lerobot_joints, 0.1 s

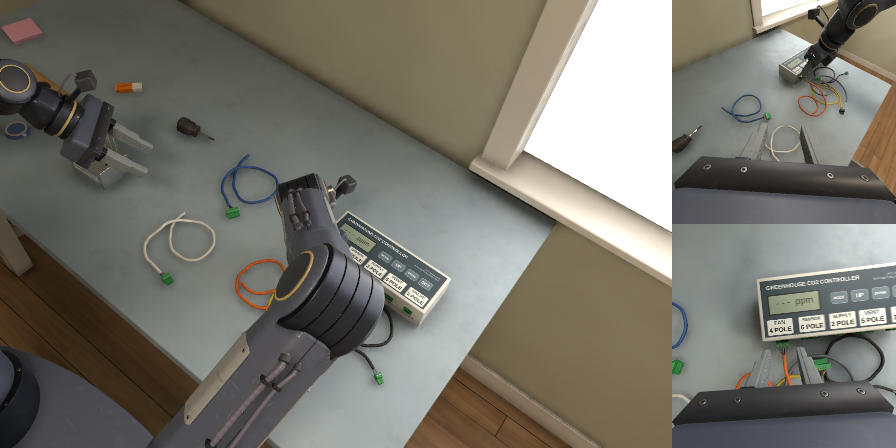R joints -2 51 17 85 -58 46 -124, 602 -104 78, 32 -3 -95, -10 -100 0, 36. L joints 70 27 68 110 3 35 108, 485 206 217, 44 -63 -64, -82 -58 0, 46. Torso joints 496. Camera 53 -392 969, 55 27 -79, 55 -83 9
{"right_j1.pos": -2.4, "right_j2.pos": 50.5, "right_j3.pos": 17.4, "right_j4.pos": 84.6, "right_j5.pos": -57.8, "right_j6.pos": 46.3, "right_j7.pos": -124.0, "right_grip.pos": 32, "left_j1.pos": 69.8, "left_j2.pos": 26.5, "left_j3.pos": 67.6, "left_j4.pos": 110.2, "left_j5.pos": 3.1, "left_j6.pos": 34.7, "left_j7.pos": 107.8, "left_grip.pos": 42, "t1.pos": 496.5}

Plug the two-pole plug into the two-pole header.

{"right_j1.pos": -4.6, "right_j2.pos": 48.3, "right_j3.pos": 15.1, "right_j4.pos": 86.0, "right_j5.pos": -58.2, "right_j6.pos": 48.3, "right_j7.pos": -117.4, "right_grip.pos": 32, "left_j1.pos": 69.8, "left_j2.pos": 26.5, "left_j3.pos": 67.6, "left_j4.pos": 110.2, "left_j5.pos": 3.1, "left_j6.pos": 34.7, "left_j7.pos": 107.8, "left_grip.pos": 42, "t1.pos": 496.4}
